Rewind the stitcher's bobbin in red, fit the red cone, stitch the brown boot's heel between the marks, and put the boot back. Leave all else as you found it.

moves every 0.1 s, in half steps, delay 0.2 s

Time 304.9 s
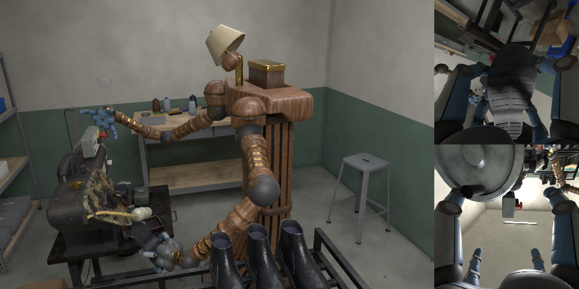C521 R336635685512501401571430508195t500389679i610500679m500610679r390500679e412691777 L422747560440536571496587451097t500577678i548496679m515460678r433499678e535644504

R553576513t500502500e557566494 Lt502466494r529477492
R526592506e547556485 Lt502466494
R494596500e527538481 Lt502466494
R467588495t500498499e505516478 Lt502466494i451523472m466544473
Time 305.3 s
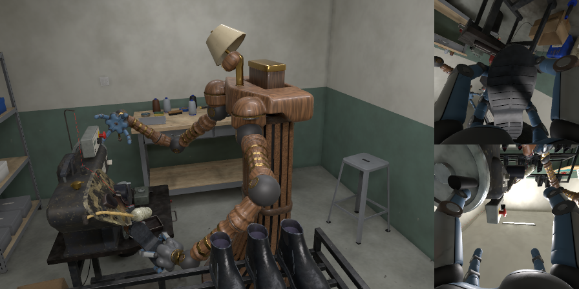C521 R352646688511500401571430508195t500392680i610500679m500610679r390500679e426706779 L422747560440536571496587452097t500577678i548496679m515460678r433500678e535644504

R441570490t500495498e478492480 Lt502466494
R419548486t500494498e456470481 Lt502466494
R410518482t500491497e436450482 Lt502466494
R408490481t500490497e427436482 Lt502466494
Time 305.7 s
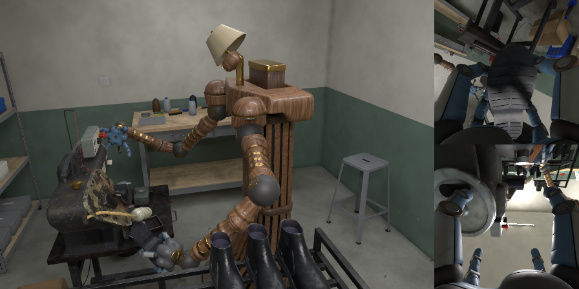C521 R346664687512500401571430509194t500397680i610500679m500610679r390500679e429711775 L422747559440537571496587451097t500577678i548496679m515460678r433500678e535644504

R417456485t500492497e428426485 Lt502466495
R436430488t500494498e436426486 Lt502466495
R464410493t500498499e452436495 Lt502466495
R488406497t500501501e467450501 L500498500500498494500t502466495
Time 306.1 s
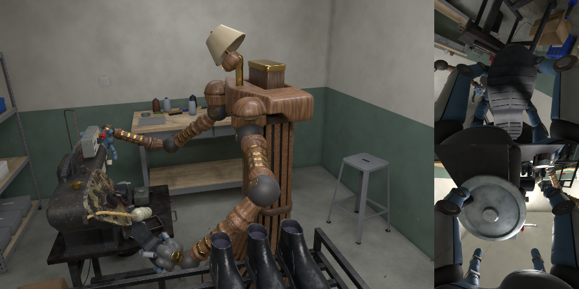C521 R327664683513500401569428509195t500388678i610500679m500610679r390500679e414698771 L422747560440536571496587452097t500577678i548496679m515460678r433499678e535644504

R510418502t500504502e482468507 L501498503497500497500t502466495
R524434506t500506503e494484510 L503498503494502500500t502466495m466544474
R534448508t500508503e504496512 L505496504490502502500t502466494
R542456509t500509504 L507496505490504504500t502466494
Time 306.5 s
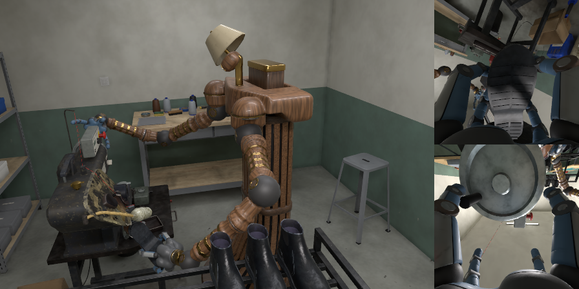C521 R322646682512501401569428508195t500383676i610500679m500610679r390500679e407687772 L422747560439536571494587451097t500577678i547496679m514460678r432500678e536645504

R546468510t500509504 L506496507491504505500t502466494
R540478508t500509504 L504496506492504503500t502466494r533472491
R524488504t500508503 Lt502465494r535471491
Lt502465494
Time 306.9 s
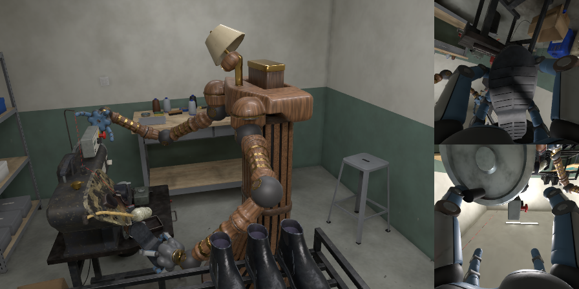C521 R329637684511501401570429507195t500388678i610500679m500610679r390500679e409688775 L423747560439536570489584447097t500577678i543494679m507460678r428505679e538646504

R504502502 Lt502465494
Rt500502500 Lt502465494
Rt500501500 Lt502465494
Lt502465494
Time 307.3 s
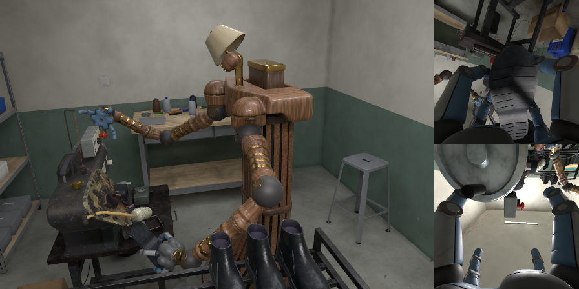C521 R332635684511501401571430508195t500393680i610500679m500610679r390500679e410689776 L423747560439536570488583446097t500577678i542494678m506460678r427507679e539645504

Rt500500501 L498496504496502500500t502465494
Rt500499500 L497498501491504505500t502465494
L494500498490506509500t502465494
L493502495486506512500t502465494i457526474m475543474
L495502496486506512500t502465494
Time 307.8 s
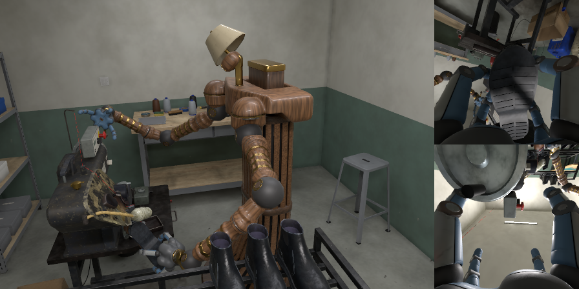C521 R332635684512501401571430508195t500392680i610500679m500610679r390500679e410689776 L423747560438536570486583445097t500577678i542494678m505460678r427507679e539646504

L496500498490504509500t502465494
Rt500499499 L496498498491504507500t502465494r539467490
Lt502465494r540466490
Lt502465494i461528475
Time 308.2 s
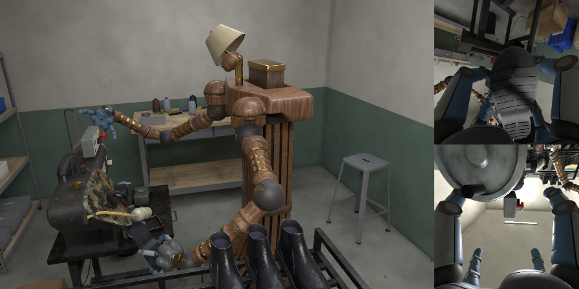C521 R332635684512501401571430508195t500391680i610500679m500610679r390500679e410689776 L421748558438535570479578441097t500577678i539492678m501460678r425510679e540650505

Lt502465494
Rt500499500 Lt502465494
Lt502465494
Lt502465494
Lt502465494
L503498503494502504500t502465494m480542475
Rt500501500 L505498504493502506500t502465495
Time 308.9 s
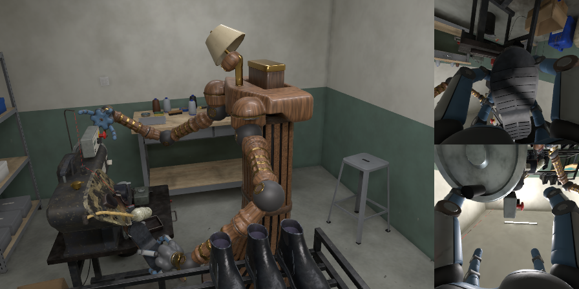C521 R332635684512501401571430508195t500390679i610500679m500610679r390500679e410689776 L421748558438535570477577440097t500577678i539492678m501460678r425511679e540650505

L506498507493502506500t502465495i461528476
L506498507491502507500t502465494i462528476
Lt502465494m483542475r542464490
L507496505493504506500t502465495i464529477r543464490
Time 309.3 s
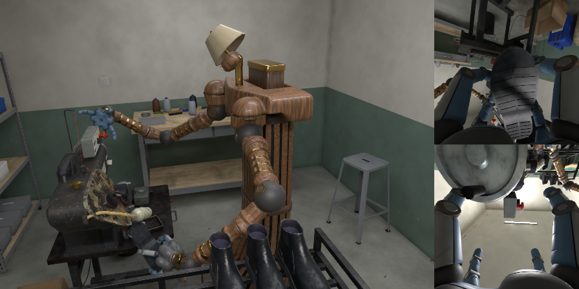C521 R332635684512501401571430508195t500390679i610500679m500610679r390500679e410689776 L421749558437535569476576440097t500577678i537491677m499461678r423512678e541651505

Lt502465494
Lt502465494m486542475
Rt500500501 Lt502465494m486542476
Lt502465494m487542476
Lt502465494
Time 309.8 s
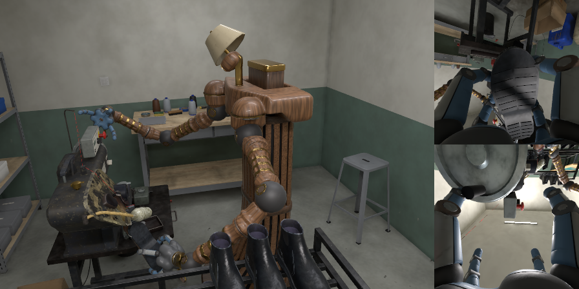C521 R332635684512501401571430508195t500390679i610500679m500610679r390500679e410689776 L422749558437535569475575439097t500577678i536491677m497461678r423514678e541651505

Lt502465494
Rt500502500 Lt502465494
L505498504493504506500t502465494m488542476
L507498505492504508500t502465494
L508498508492504510500t502465494
L508498508490504509500t502465495m489542477
L508498506490504509500t502465494i466530478m491542476
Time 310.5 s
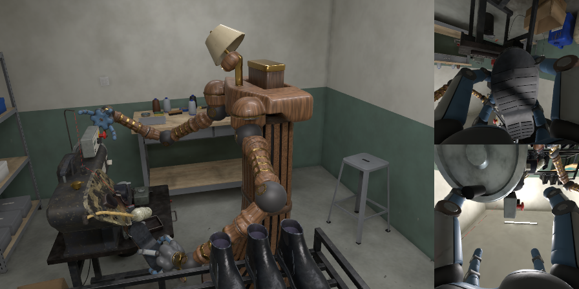C521 R332635684512501401571430508195t500391679i610500679m500610679r390500679e410689776 L422749558437535569474574438097t500577678i536491677m497461678r422515678e542651505

L508498506492504510500t502465494m492541477
Lt502465494m492542476
Lt502465495
Lt502465494m493543475
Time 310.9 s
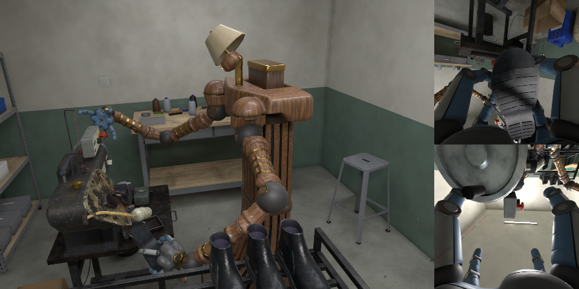C521 R332635684512501401571430508195t500390679i610500679m500610679r390500679e410689776 L422749559436535569473573437096t500578678i535491677m496462678r422516678e543652505

Lt502465494m493542476
Lt502465494
Lt501465495
R513498505 Lt501465495m494542476
R547500511t500501501e522522514 Lt501465495
R581508519e545546523 L505496504t501465494
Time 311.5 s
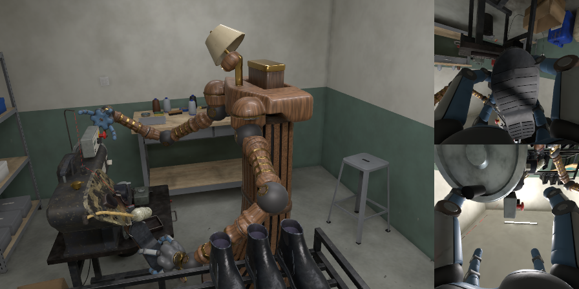C521 R332635684512501401571430508195t500390679i610500679m500610679r390500679e410689776 L422749559436535569473573437096t500578678i535491677m496462678r422516678e543652505

R592530523e559564518 L505496504494502504500t501465494m495542476
R580554521e562568507 L505496504t501465495
R555576514t500502501e557564494 Lt501465495
R527590507e546556484 L503498503495504507500t501465495i466529478r543461490
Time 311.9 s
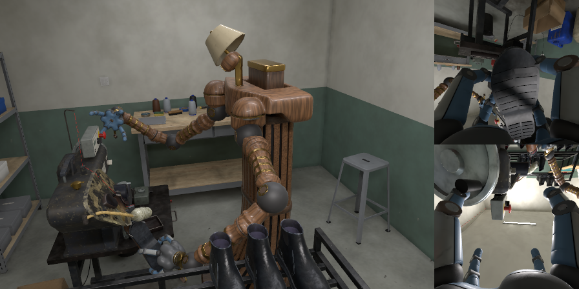C521 R347640687511501401571430507195t500390679i610500679m500610679r390500679e419698780 L422749559436535569473573437096t500578678i535491677m497462678r422515678e543652505

R496594500e526536479 Lt501465495m495542476
R467588495t500498499e503516477 Lt501465495m496542476
R441570490t500496498e476490479 Lt501465495
R421548486t500494497e453470483 Lt501465495
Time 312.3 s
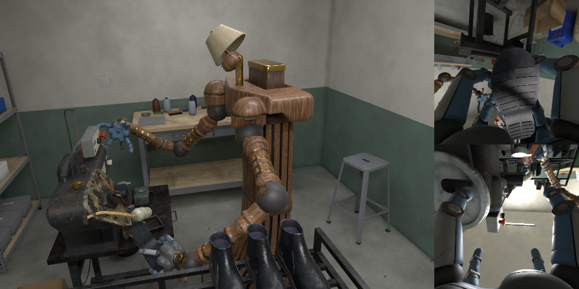C521 R351658687512500401571430508195t500395681i610500679m500610679r390500679e430711777 L422749559437535569473574438096t500578678i535491677m497462678r422515678e543652505

R411516484t500491497e434448481 Lt501465495
R409488484t500489496e428436481 Lt501465495m497542476
R419454486e427426482 Lt501465494
R436430488e434426486
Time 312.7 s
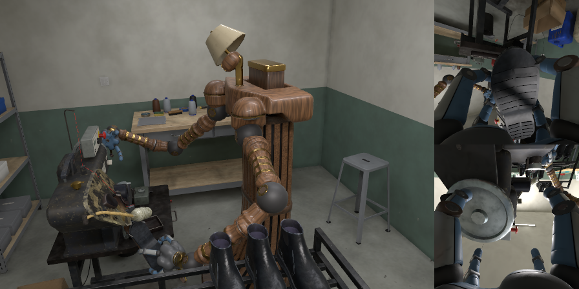C521 R334667684513500401570429509195t500394680i610500679m500610679r390500679e422706773 L422749559437535569473574438096t500578678i535491677m497462678r422515678e542652505

R463410495e450434494
R487404499e465448501
R509416504t500503501e482466507 L504500502490504509500
R526434506t500505502e494484510 L501502498488506512500
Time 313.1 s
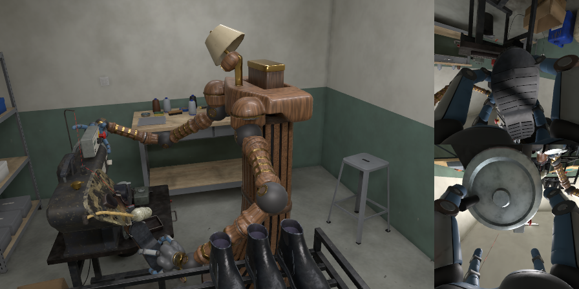C521 R321652682512501401569428508195t500384676i610500679m500610679r390500679e409691771 L422749559437535569473574438096t500578678i536491677m497462678r422515678e543652505

R536450508t500506503e504496512 L502502496488508514500t501465494i465529477m498542476
R542458509t500508504 L501502498488508514500
R544466510t500508504 L501500498488506512500
R541476511t500509504 L504500502
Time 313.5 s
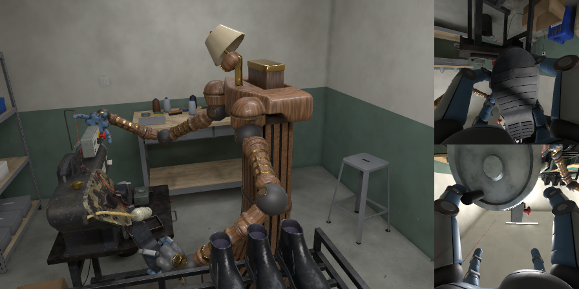C521 R326639683512501401570429507195t500384676i610500679m500610679r390500679e408687774 L421750557436534569468570436096t500578678i536491677m498462678r423515678e543653506

R527488507t500508503 L506498502492504510500
L505498504t501465494m499542476
hold
hold
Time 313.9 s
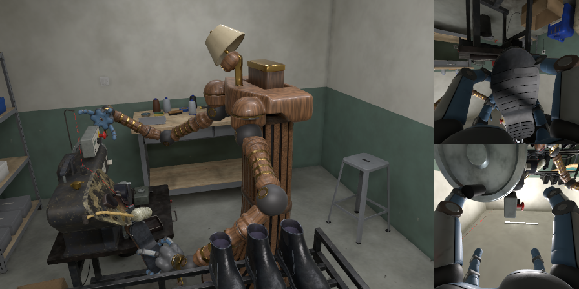C521 R332635684511501401571430507195t500391679i610500679m500610679r390500679e411689777 L421750557436534569466568435096t500578678i535491677m497462678r422515678e543655506

hold
R544500508 L507498505493504506500
R584506516t500502500e543546520 L505498504t501465494m500542476r542461490
R595530521t500503501e559562520
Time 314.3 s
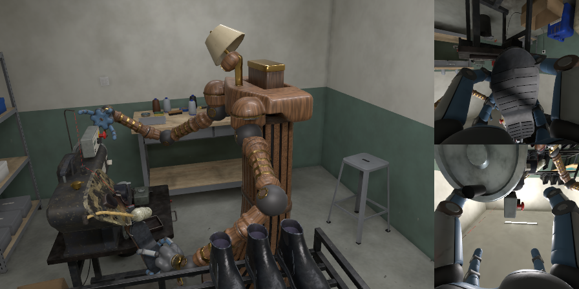C521 R333635684511501401571430508195t500391679i610500679m500610679r390500679e410689777 L420750557436534569466568435096t500578678i536491677m498462678r423515678e543655506

R581554519t500501500e562568508
R556578512t500499500e557566494 L505498504493504506500
R529590508t500498499e548558483
R497596501t500497499e528540479
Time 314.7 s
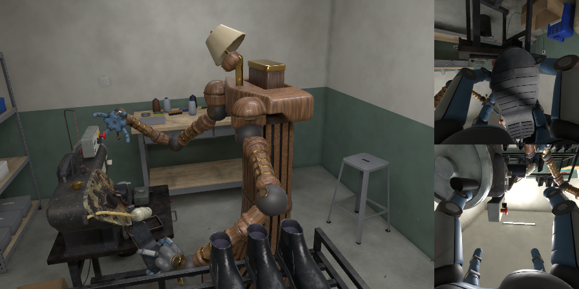C521 R351643687511501401571430507195t500394680i610500679m500610679r390500679e423701781 L420750557436534569467568435096t500578678i536491677m498462678r423515678e542655506

R471590497t500496499e505518478 Lt501465495m501542476r541462491
R443572491t500494498e479492478
R424550485t500493498e457472480
R412520483t500492497e436452482
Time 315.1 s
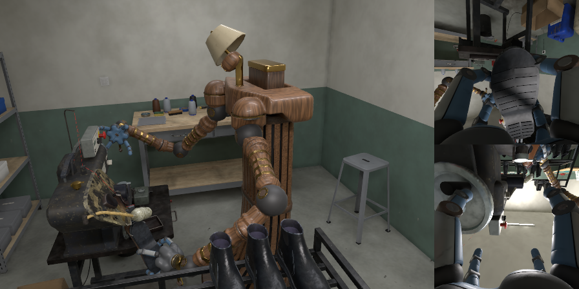C521 R348662687512500401571430509195t500396681i610500679m500610679r390500679e430711777 L420750557436534569467568435096t500578678i536491677m498462678r423515678e542655506

R409492484t500491497e428438481
R417458487e427426482
R433434489t500495498e434424486 L507498503
R459412494e448434494
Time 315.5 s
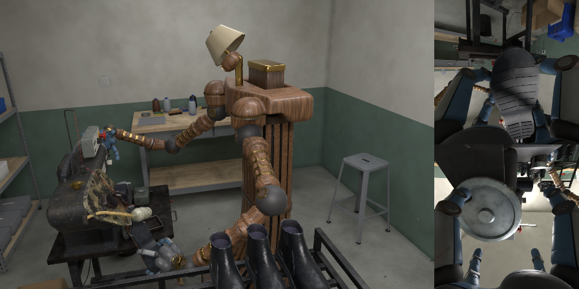C521 R329665683513500401569429509195t500390679i610500679m500610679r390500679e419702772 L420750557436534569466568435096t500578678i536491677m498462678r423515678e542655506

R486404498e463446500 L506498502
R509414504t500503501e481466505 L500500496488506512500t501465495m502542477
R524432506t500505502e492482508 L491504490485510520500
R534448508t500506503e502496512 L486506488484510522500
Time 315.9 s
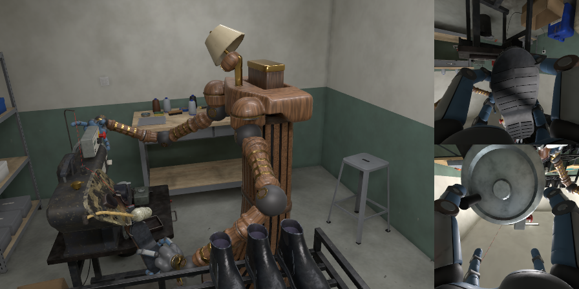C521 R321648682512501401569428508195t500384676i610500679m500610679r390500679e408689772 L420750556436534569466568435096t500578678i536491677m498462678r423515678e542655506

R542456509t500508503e508502512 L486504488483510521500
R544466510t500508504e511508511 L489502489483510519500
R542476509t500509504e511510509 L494500493487508516500
R528488505t500508503 L500500500
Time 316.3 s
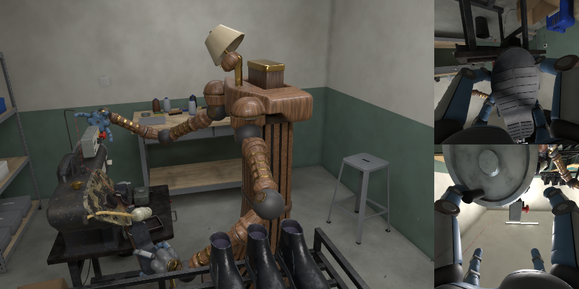C521 R328637683511501401570429507195t500386677i610500679m500610679r390500679e408687775 L416751553436532570456559432096t500578678i536492677m499462678r423515678e540659507

L506500502492504510500
hold
R504500502
Rt500501501
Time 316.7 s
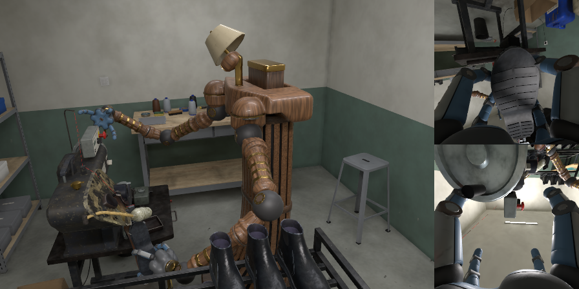C521 R332635684511501401571430508195t500393680i610500679m500610679r390500679e411688777 L415752552436531570453556432096t500578678i536491677m499462678r423515678e539661507

hold
R510500502
R544502510t500501500 L506498502493504506500
R579506518e542544520 Lm502542477
R592528519e557562520 L507498503495504507500
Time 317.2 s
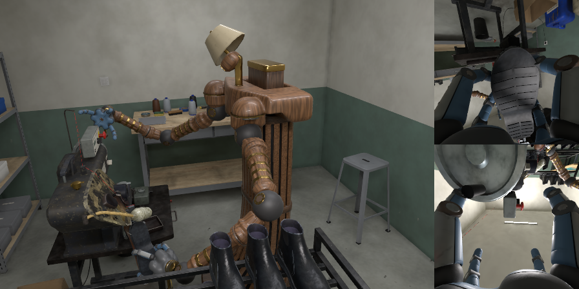C521 R333635684512501401571430508195t500391680i610500679m500610679r390500679e411689777 L415752552436531570453556432096t500578678i536491677m499462678r423515678e540661507

R581554519e562568507
R556578512t500499500e557566494 L505500504
R529592508e547558485
R499596502t500498499e528540479
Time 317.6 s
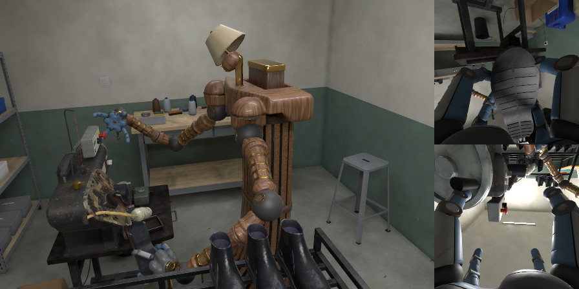C521 R351643688511500401571430507195t500393680i610500679m500610679r390500679e423701781 L415752552436532570454557432096t500578678i537492677m500463678r423514678e539661507

R471590497t500497498e507518477
R444572489t500495498e479492478
R424552485t500493497e455472479
R410522482t500491497e436452482
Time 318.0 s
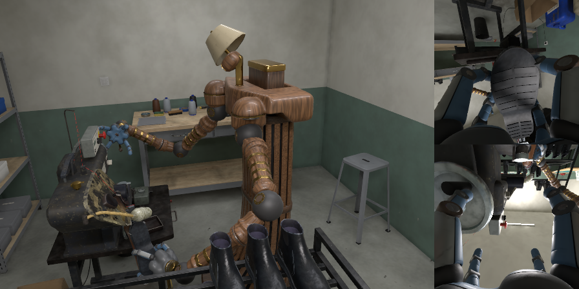C521 R348662687512500401571430509194t500396680i610500679m500610679r390500679e431711777 L415752552436531570453557432096t500578678i537492677m500463678r423514678e539661507

R407494483t500490497e426436480
R417458485e427426482
R436432488t500496499e434426486
R462412493e447434493
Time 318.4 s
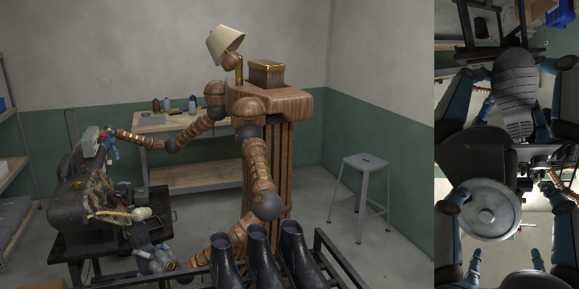C521 R329666683513500401569429509195t500389678i610500679m500610679r390500679e419702773 L414752552436531570453557432096t500578678i537492677m500463678r423514678e539661507

R486402498t500502500e463446500 L506498502492504508500
R507412503t500504501e479464504 L498500495488506512500
R524434506t500506502e492482508 L488500486483508519500
R534450508t500506503e502496512 L483500484480510522500
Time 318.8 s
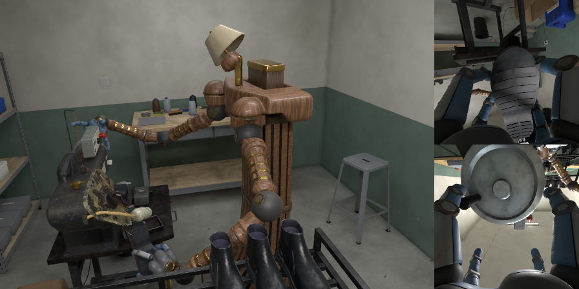C521 R321648682512501401569428508195t500384676i610500679m500610679r390500679e408688772 L414752552436531570452556432096t500578678i537492677m500463678r423514678e539661507

R540458508t500507503e506502511 L483500484480512522500e477518503
R544466510t500508504e511506511 L486500488483510521500e479516504
R542476509t500508503e511510509 L492498492487508516500
R528486505t500508503 L499498497489506511500
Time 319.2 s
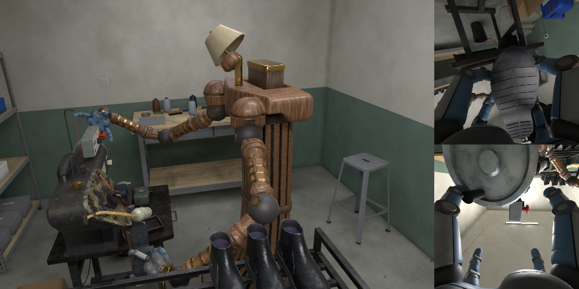C521 R328637683511501401570429507195t500386677i610500679m500610679r390500679e408687776 L409752548436530571443544430096t500578678i537492677m501463678r424514678e536664508

hold
R504500502t500504502
hold
Rt500502501
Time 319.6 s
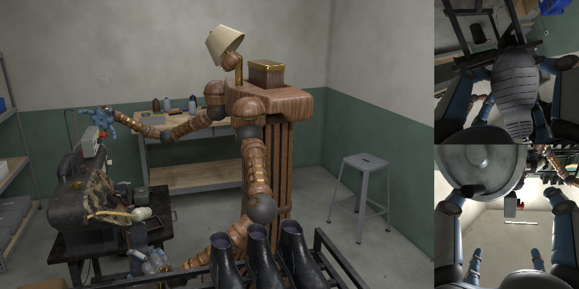C521 R332635684511501401571430508195t500392680i610500679m500610679r390500679e410688778 L408752547436530571441540430096t500578678i537492677m501463678r424514678e534665508

hold
R512500503t500501500
R546500509
R580506516t500501500e542544518 L506500502495502507500t501465494r539463491
R591530521e558560518
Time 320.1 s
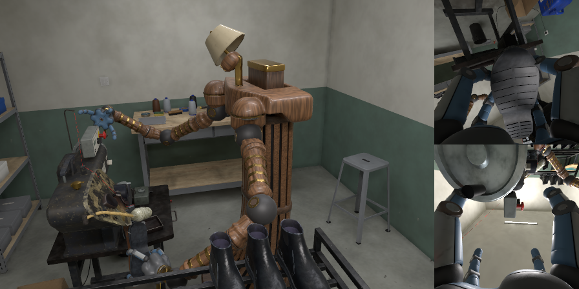C521 R332635684512501401571430508195t500392680i610500679m500610679r390500679e411689778 L408752547436530571441540430096t500578678i537492677m501463678r424514678e534665508

R581554519e562568508
R556578512e556566495
R527592507t500498499e547558485 L506500502493504506500
R497594501e529540477
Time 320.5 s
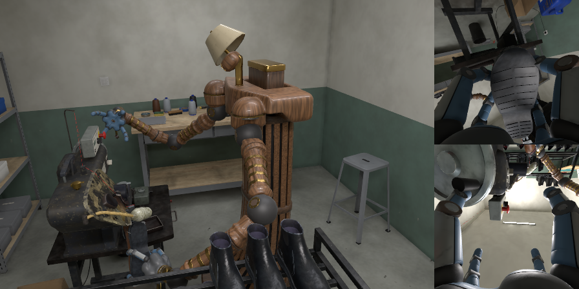C521 R349641687511501401571430507195t500393680i610500679m500610679r390500679e423701781 L408752547436529571441541430096t500578678i537492677m501463678r424514679e534666508

R471590497t500497499e506518476
R444572489t500495498e478494480
R424552485t500493498e454472481 Lt501465494m499541476
R412520483t500492498e437450480
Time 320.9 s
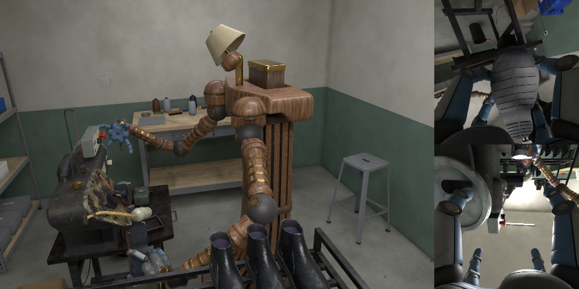C521 R350660688512500401571430509195t500395680i610500679m500610679r390500679e431711777 L408752547436529571441541430096t500578678i537492677m501463678r424513679e534665508

R408492481e429436479
R417458485t500494498e427428482
R435432490t500496498e434428486
R459412494e449434492
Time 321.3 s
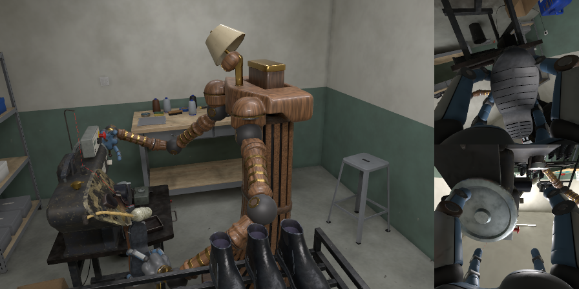C521 R331666684513500401570429509195t500391679i610500679m500610679r390500679e419702773 L408752547436529571441540430096t500578678i537492677m501462678r424513679e534665508

R486404498e463444500 L504498502493504506500
R508414501t500502501e481464505 L496498494488506512500
R524432506t500505502e492482508 L488496488481510518500
R534448508t500506503e502496512 L483494484481512520500
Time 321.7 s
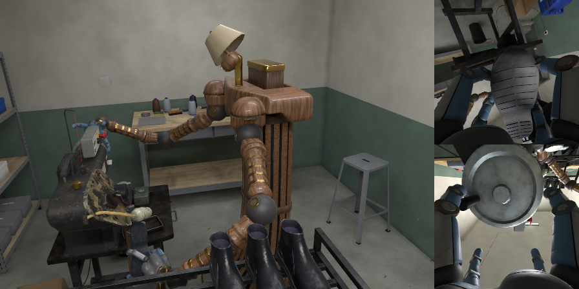C521 R321650682512501401569428508195t500384676i610500679m500610679r390500679e408688772 L407752547436529571441540430096t500578678i537492677m501463678r424513678e534665508

R540458508t500508503e507502514 L482494486481512520500
R544468510t500508503 L487494490483510519500
R544476510t500509503 L492496492485508515500
R530486506t500508503 L499498497t501465495m498541477r538463492
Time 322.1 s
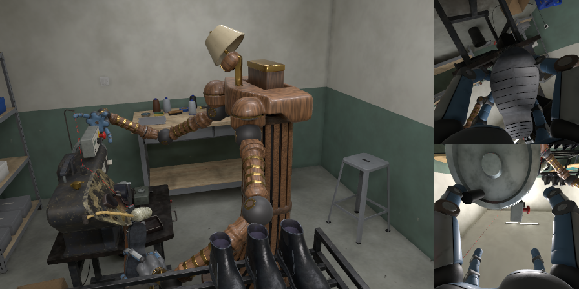C521 R326638683511501401570429507195t500385677i610500679m500610679r390500679e408686776 L403751543437529572434528431096t500578678i537492677m501463678r424513678e530667508

Rt500507503
hold
R502500501
Lt501465494
